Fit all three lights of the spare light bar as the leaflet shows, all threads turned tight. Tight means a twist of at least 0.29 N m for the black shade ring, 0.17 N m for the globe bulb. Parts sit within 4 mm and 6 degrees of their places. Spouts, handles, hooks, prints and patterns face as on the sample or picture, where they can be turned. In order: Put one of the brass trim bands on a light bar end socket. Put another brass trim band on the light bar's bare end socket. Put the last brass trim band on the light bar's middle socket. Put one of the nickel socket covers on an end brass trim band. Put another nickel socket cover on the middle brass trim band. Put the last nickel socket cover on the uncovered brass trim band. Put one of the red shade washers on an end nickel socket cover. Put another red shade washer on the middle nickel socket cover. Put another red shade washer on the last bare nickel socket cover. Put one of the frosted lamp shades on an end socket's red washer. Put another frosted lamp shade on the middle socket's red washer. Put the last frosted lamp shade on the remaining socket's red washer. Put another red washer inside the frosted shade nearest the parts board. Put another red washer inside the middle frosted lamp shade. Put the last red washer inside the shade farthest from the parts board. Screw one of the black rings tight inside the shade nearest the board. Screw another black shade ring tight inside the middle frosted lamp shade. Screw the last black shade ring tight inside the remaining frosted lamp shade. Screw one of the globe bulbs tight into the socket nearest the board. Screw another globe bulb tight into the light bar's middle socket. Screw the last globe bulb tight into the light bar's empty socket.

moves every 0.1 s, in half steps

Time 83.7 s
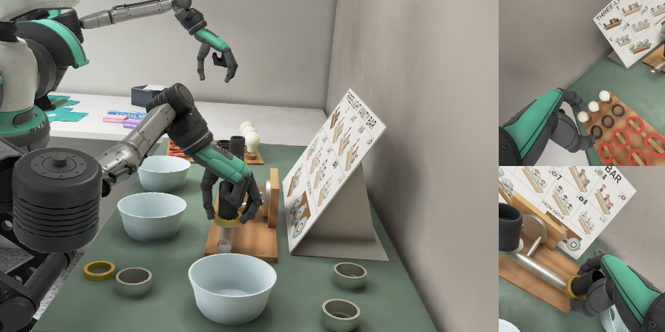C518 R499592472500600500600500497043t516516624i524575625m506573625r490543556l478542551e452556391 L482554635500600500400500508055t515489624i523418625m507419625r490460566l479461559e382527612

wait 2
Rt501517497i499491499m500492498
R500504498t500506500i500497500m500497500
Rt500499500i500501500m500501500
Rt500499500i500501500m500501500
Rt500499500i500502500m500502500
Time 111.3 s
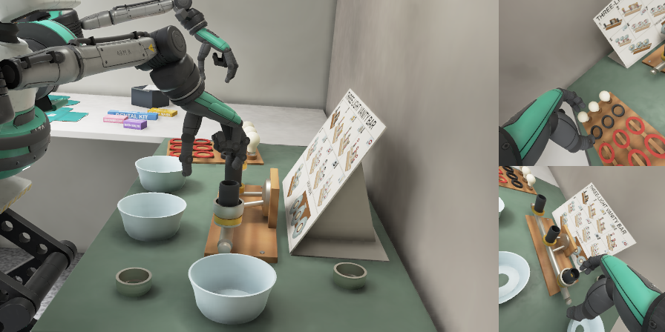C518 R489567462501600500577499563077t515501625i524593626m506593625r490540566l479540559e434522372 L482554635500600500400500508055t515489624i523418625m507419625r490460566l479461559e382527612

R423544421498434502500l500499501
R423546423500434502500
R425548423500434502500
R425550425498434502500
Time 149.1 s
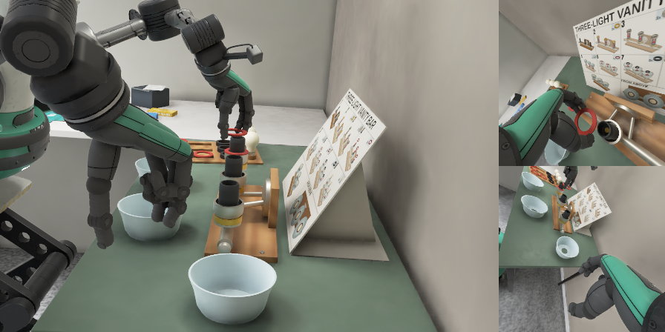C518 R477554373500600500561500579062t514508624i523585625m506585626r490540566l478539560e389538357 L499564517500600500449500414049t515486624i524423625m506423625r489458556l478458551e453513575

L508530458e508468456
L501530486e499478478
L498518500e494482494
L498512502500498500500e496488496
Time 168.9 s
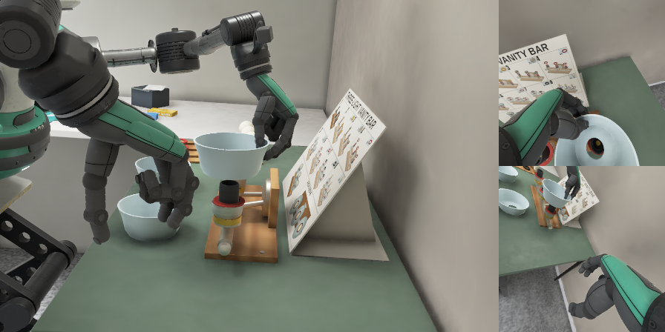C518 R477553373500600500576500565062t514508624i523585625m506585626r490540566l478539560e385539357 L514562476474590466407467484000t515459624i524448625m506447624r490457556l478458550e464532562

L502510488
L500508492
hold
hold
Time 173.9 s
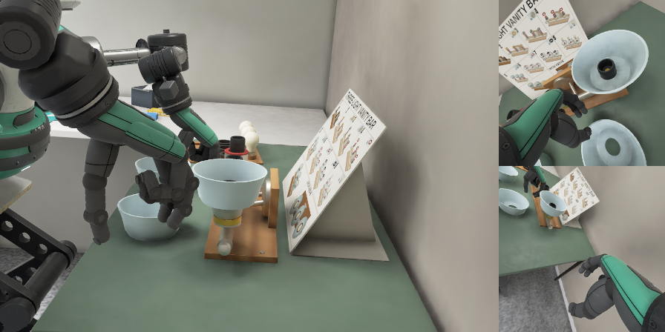C518 R477553373500600500576500565062t514508624i523585625m506585626r490540566l478539560e385539357 L479585496480598495404479483026t514474624i523433625m506433625r490460566l479461559e456534580

L486556497506502498500
L492534498
L496518498
L498510500
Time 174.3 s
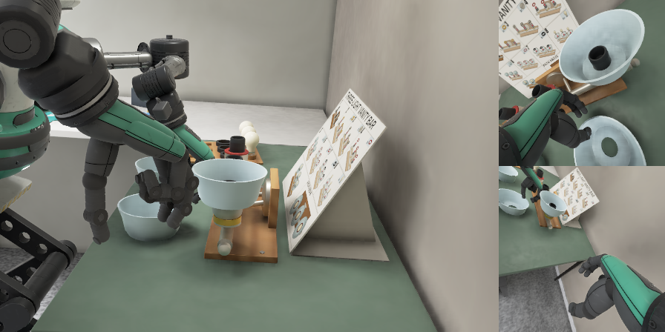C518 R477553373500600500576500565062t514508624i523585625m506585626r490540566l478539560e385539357 L478591495481598497403480483026t514474624i523433625m506433625r490460566l479461559e457537578

hold
L500502500
hold
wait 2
L496524498t501495500i500504500m500505500
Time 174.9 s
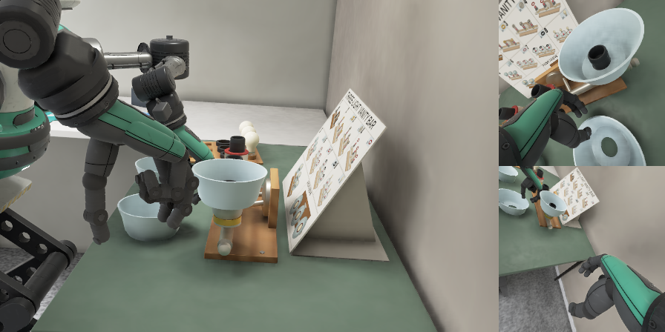C518 R477553373500600500576500565062t514508624i523585625m506585626r490540566l478539560e385539357 L478591495481598496403480483026t514474624i523433625m506433625r490460566l479461559e457538578

L490544498
R500502500 L488550498i500505500m500505500
L492542498t500497500i500505500m500505500
L496526498t500497500i500505500m500505500
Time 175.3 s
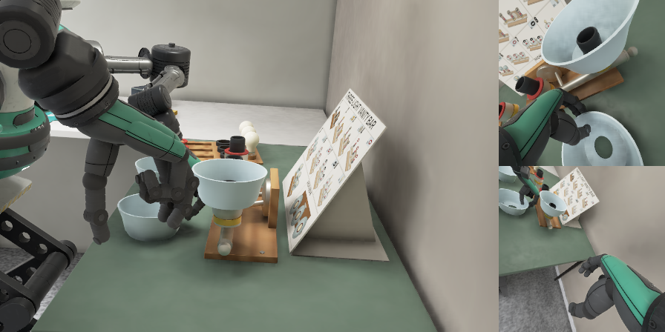C518 R477553373500600500576500565062t514508624i523585625m506585626r490540566l478539560e385539357 L476600495480598497403480483013t515468624i523440625m506440625r490460566l479461559e458542578

L498512500t500497500i500505500m500505500
Lt500497500i500505500m500505500
Lt500497500i500505500m500505500
Lt500496500i500505500m500505500
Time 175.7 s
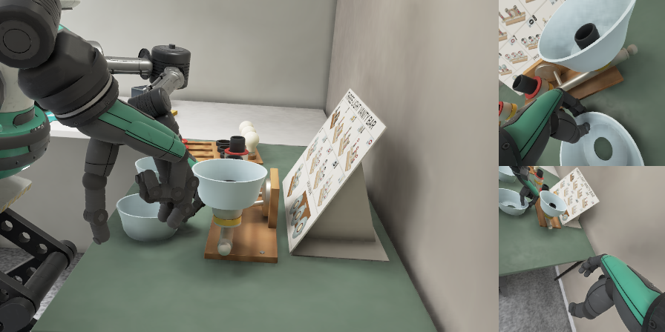C518 R477553373500600500576500565062t514508624i523585625m506585626r490540566l478539560e385539357 L476601495481598497403480483003t515465624i523446626m506446626r490460566l479461559e458543578

Lt500496500i500505500m500504500
Lt500496501i500503500
Lt500499500i500502499m500501499
Lt501485494i498508497m499508496r500500499l500499499
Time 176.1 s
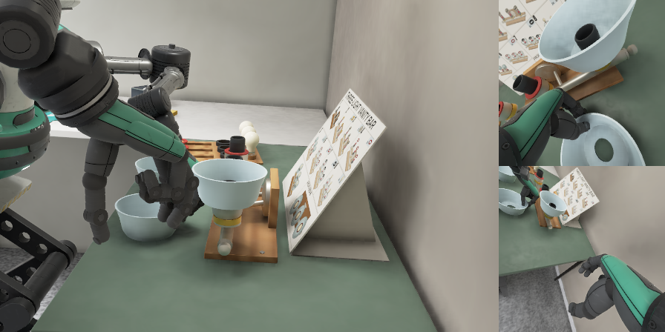C518 R477553373500600500576500565062t514508624i523585625m506585626r490540566l478539560e385539357 L476601495481598497403480483000t515463625i524449626m506448625r490460566l479461559e458543578

Lt504470485i496515493m499514491r500500497l501500498
L500498500t505462478i494520490m498519488l501499497
L500478500r500500497
L500454500500500502500r500500497l501499497e500472502
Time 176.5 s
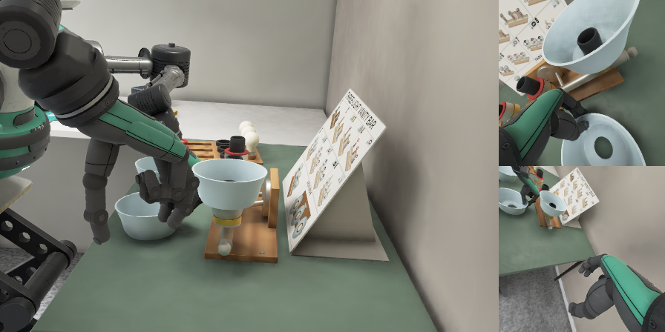C518 R477553373500600500576500565062t514508624i523585625m506585626r490540566l478539560e385539357 L476598495481598496403480483000t515460624i524450625m506450625r490460562l479460556e458542578

L502426502i493520490e498458502
L506406504500500504500r500500497l500500498e496454504
L518398509498502506500i493520489l500500498e490454508
L535402517498502506500r500499497l500500498
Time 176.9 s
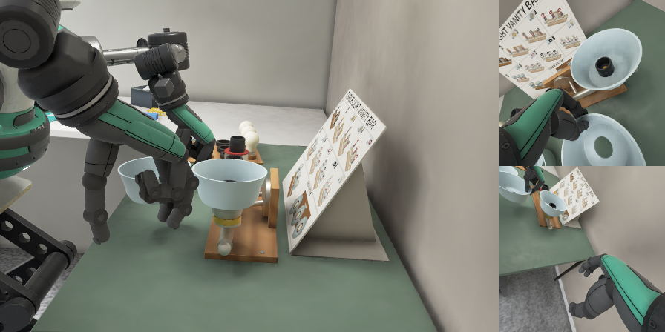C518 R477553373500600500576500565062t514508624i523585625m506585626r490540566l478539560e385539357 L478579496478597496404477484000t515460624i524450625m506450625r490460559l479460553e457534579

L555412526500502506500
L569428533500502506500t506463478r500499498l500499498
L582446541498502506500
L590460546498502504500
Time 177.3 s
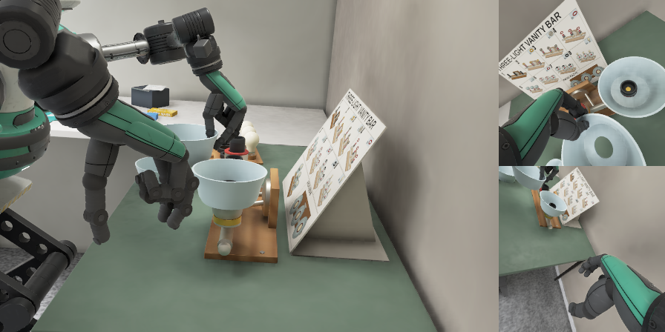C518 R477553373500600500576500565062t514508624i523585625m506585626r490540566l478539560e385539357 L493564503473596496405473485000t516460624i524450625m507450625r490459557l478459551e455529581

L594470550500500504500r500499499l500499500e498490500
L594476548500500504500e502488494
L584484543500502504500e506494490
L569492535e508496488
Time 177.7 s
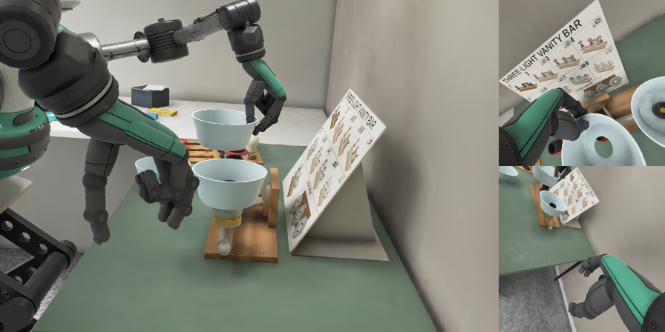C518 R477553373500600500576500565062t514508624i523585625m506585626r490540566l478539560e385539357 L511559513470595496406470486000t516460624i524450625m507450625r490458556l478458551e455528580

L543506522500500500500
L518516509500500500500
L504516502
L500510500
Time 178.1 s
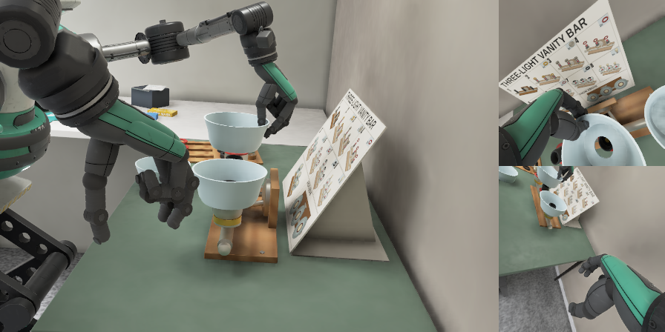C518 R477553373500600500576500565062t514508624i523585625m506585626r490540566l478539560e385539357 L515561515470595496406469487000t516460624i524450625m507450625r490458556l478458551e455529580

hold
hold
hold
L500514500
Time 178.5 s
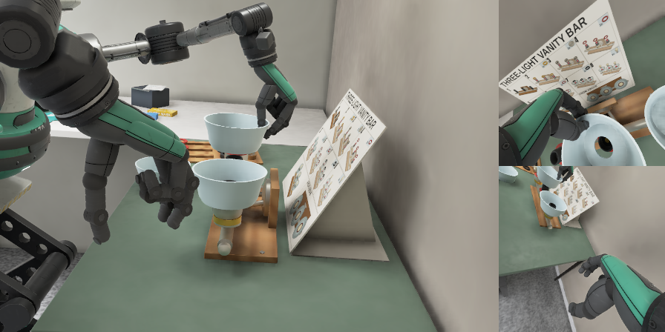C518 R477553373500600500576500565062t514508624i523585625m506585626r490540566l478539560e385539357 L515562515470595496406470487000t516460624i524450625m507450625r490458556l478458551e455529580

L500526500
L500530500
L500526500
L500530500
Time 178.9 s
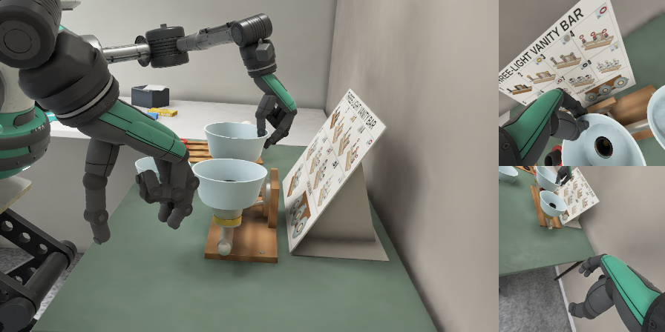C518 R477553373500600500576500565062t514508624i523585625m506585626r490540566l478539560e385539357 L516567515470595496406470487000t516460624i524450625m507450625r490458556l478458551e455531580

L498536500
L498538500
L498536500
L500524500
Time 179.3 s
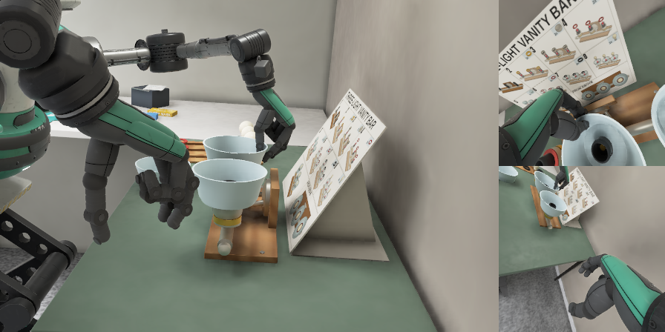C518 R477553373500600500576500565062t514508624i523585625m506585626r490540566l478539560e385539357 L515575515470595496406470487000t516460624i524450625m507450625r490458556l478458551e455534581

hold
hold
hold
Lt503480491i496511495m499509495
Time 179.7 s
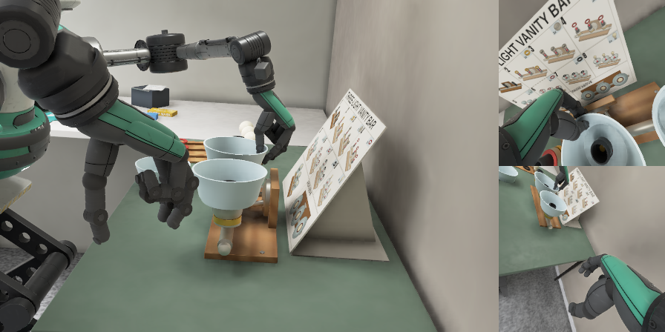C518 R477553373500600500576500565062t514508624i523585625m506585626r490540566l478539560e385539357 L515575515470595496406470487000t516460624i524450625m507450625r490458556l478458551e455535581

Lt500499500i500501500m500501500
Lt500501500i500499500m500499500
Lt500501500i500499500m500498500
Lt500501499i500497499m500498499
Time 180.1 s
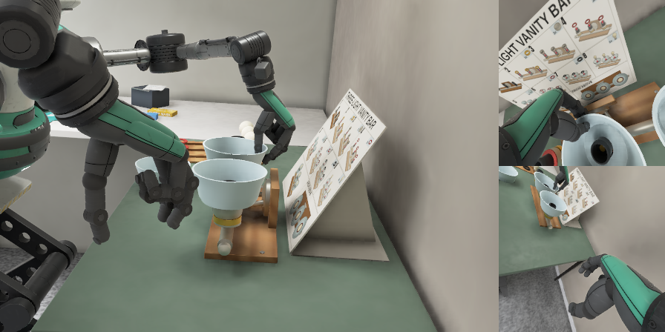C518 R477553373500600500576500565062t514508624i523585625m506585626r490540566l478539560e385539357 L515575515470595496406469487000t516463624i525448626m507448625r490458556l478458551e455535581

Lt500501500m500497500
Lt500508500i500489500m500490500r500500503l501502502
Lt500511500i500487500m500488500r500501504l501502503
Lt500507500i499490500m499491500r500503504l500502506
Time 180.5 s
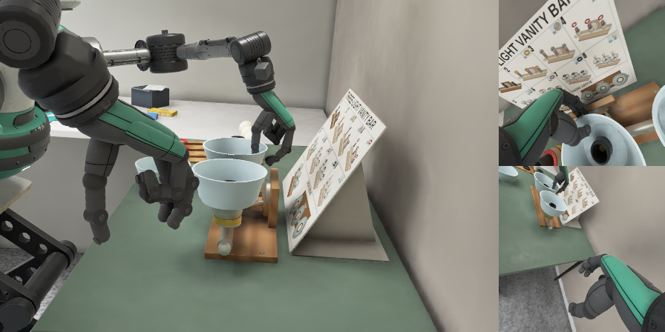C518 R477553373500600500576500565062t514508624i523585625m506585626r490540566l478539560e385539357 L515575515470595496406469487020t516472624i525437625m507437624r490459559l479460554e455535581

Lr500501505
Lm500498501r500500504
Lr500499503l501500502
Lr500500502l501500502
Lr500500502
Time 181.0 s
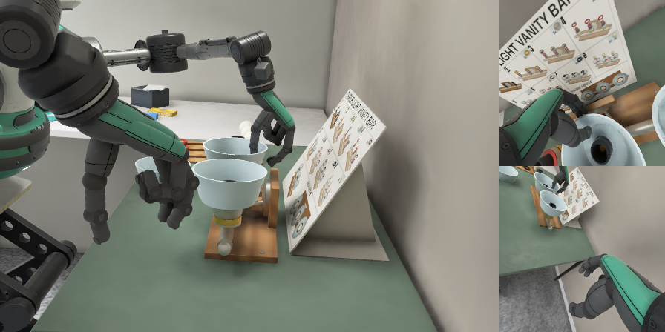C518 R477553373500600500576500565062t514508624i523585625m506585626r490540566l478539560e385539357 L515575515470595496406469487023t516473624i524434625m507434625r490459565l479461559e455535581

hold
hold
L506482502498502500500t499501501i500498501m500498500
L512458504498506500500e500478496
L508432512496518500500t500501500i500499500e494470502
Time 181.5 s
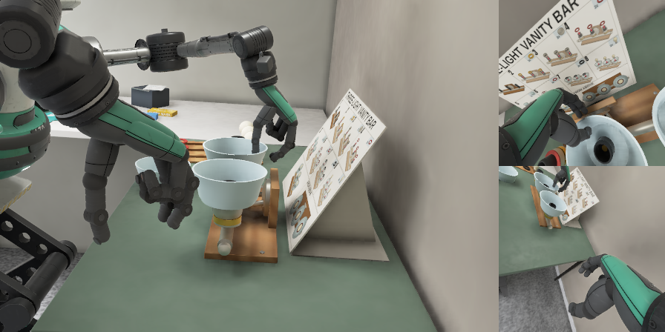C518 R477553373500600500576500565062t514508624i523585625m506585626r490540566l478539560e385539357 L517571515469595495406469489026t515474625i524433626m507433625r490459566l479461559e455533581

L497422526492528500500e485474517
L468440547488534500500e464492547
L438470562488536500500e441506572
L421492571488538500500
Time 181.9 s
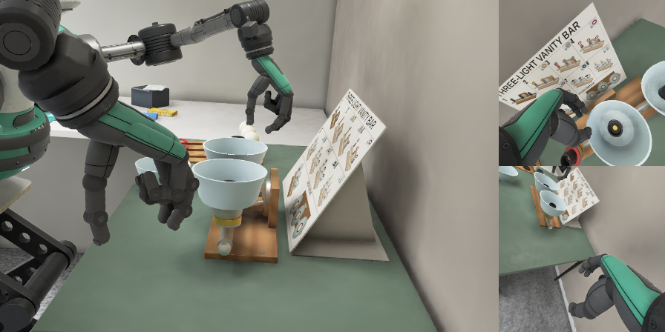C518 R477554373500600500576500565062t514508624i523585625m506585626r490540566l478539560e385539357 L511559524469595496406469512026t515474624i524433625m507432626r490459566l479461559e448531590

L417500571488538500500
L415506569488536502500
L415506567488536502500
L415514565488538502500
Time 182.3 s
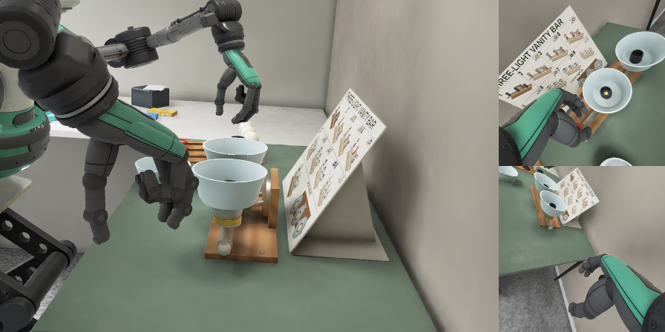C518 R477553373500600500576500565062t514508624i523585625m506585626r490540566l478539560e385539357 L496559536468595497411471535026t515474624i524433625m507432626r490459566l479461559e430535604

L416528561488538502500
L426556543488536502500
L439580524488536502500
L450598510488538502500
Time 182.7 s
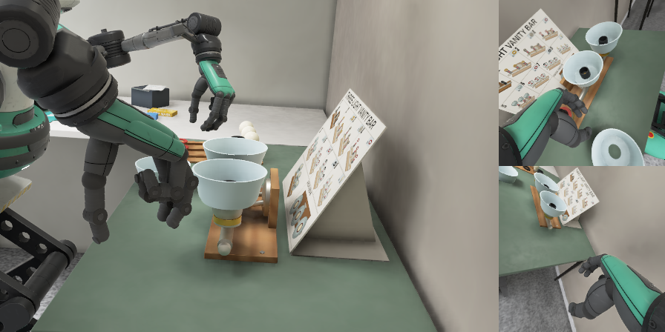C518 R477553373500600500576500565062t514508624i523585625m506585626r490540566l478539560e385539357 L480566547467594498424475560026t515474624i524433625m507432625r490459566l479461559e411539612

L458600502486536503500
L466592497488532502500
L472576499490526500500
L480552499494516500500
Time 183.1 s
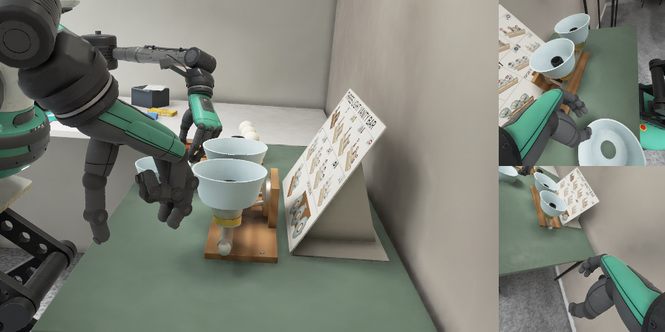C518 R477553373500600500576500565062t514508624i523585625m506585626r490540566l478539560e385539357 L471587547465594498443480580026t515474624i524433625m507432625r490459566l479461559e405540613

L488532498
L494518500500502500500
L496512500
hold
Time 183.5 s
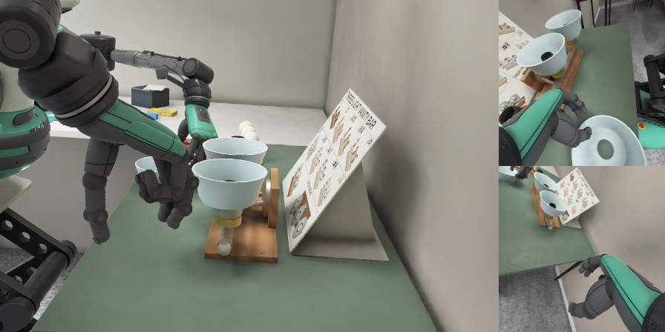C518 R477553373500600500576500565062t514508624i523585625m506585626r490540566l478539560e385539357 L469592547465594498446481582026t515474624i524433625m507432625r490459566l479461559e404541613

hold
hold
L492522502t500495500i500504500m500506500
L484542501
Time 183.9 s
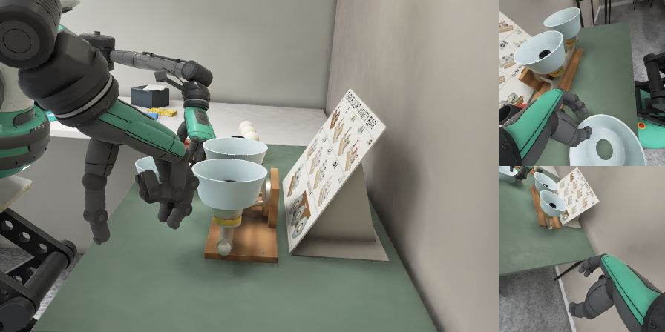C518 R477553373500600500576500565062t514508624i523585625m506585626r490540566l478539560e385539357 L468594547465594499446481582021t515471624i524435625m507435626r490459566l479461559e404541613

L480550501t500495500i500505500m500506500
L484542499t500496500i500505500m500506500
L490526500t500496500i500505500m500506500
Lt500496500i500505500m500506500
